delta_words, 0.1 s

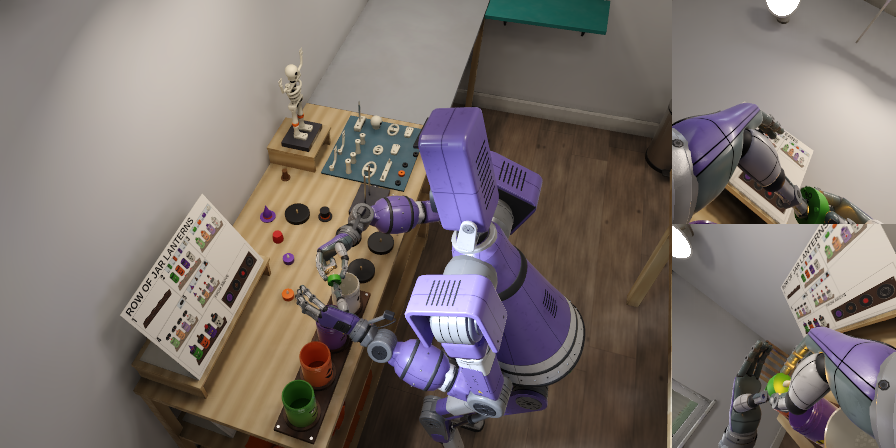R -81 1324 917, 12 7 -99, -99 0 -12, 18, tips 15 24 124, 15 69 125, 6 45 63, -10 43 56. L -116 1304 861, -45 -3 89, 76 51 40, 96, tips 14 11 123, 21 -102 125, 4 -103 125, -12 -103 122. Base. Camera 1552, -4 77 64, 100 6 0

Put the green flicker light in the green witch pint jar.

R near 1 close 15t502513497i502486496m500500501r500500500 L right 1 up 1 near 6 tipaway 0 close 1t501498501i500499500m500500500r500500500 B500500500
